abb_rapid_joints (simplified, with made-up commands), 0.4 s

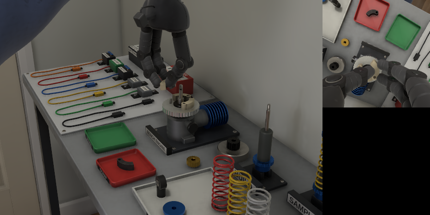R joints 130 -5 -99 101 -68 37 70, 538 283 150, 0 0 -100, -65 76 0, 3, tips 0 -14 176, 15 10 178, -15 11 178. Torso joints 454. Camera 421 -615 529, 11 89 -45, 99 -12 -1
MoveAbsJ [130.4,-4.9,-99.3,101.1,-68.2,36.6,69.5], v10, fine, tool0;
g_MoveTo 2.7;
Set_thumb [0.0,-14.3,175.9];
Set_index [15.2,10.5,178.2];
Set_middle [-15.2,11.4,178.1];
Set_torso [453.8];

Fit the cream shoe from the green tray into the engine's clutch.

MoveAbsJ [128.8,-5.2,-99.9,102.2,-67.4,34.4,70.8], v80, fine, tool0;
g_MoveTo 0.0;
Set_thumb [0.0,-3.6,171.2];
Set_index [15.2,1.3,174.1];
Set_middle [-15.2,3.4,174.6];
